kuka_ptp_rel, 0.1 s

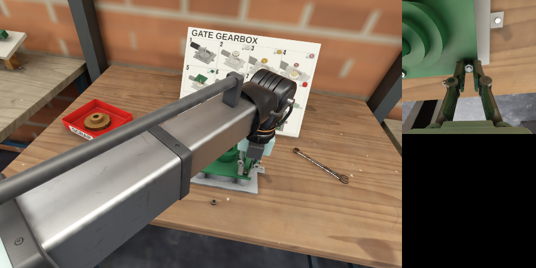R joints 4 88 123 123 0 -88 -31, 755 -48 64, 0 0 -100, 46 -89 0, 12. Torso joints 682. Base. Camera 384 -172 512, 59 44 -68, 64 -76 6

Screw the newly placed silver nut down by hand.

PTP_REL {A1 -0.01, A2 0.00, A3 0.0, A4 0.0, A5 -0.05, A6 0.00, A7 12.37}
GRIP(0.5)
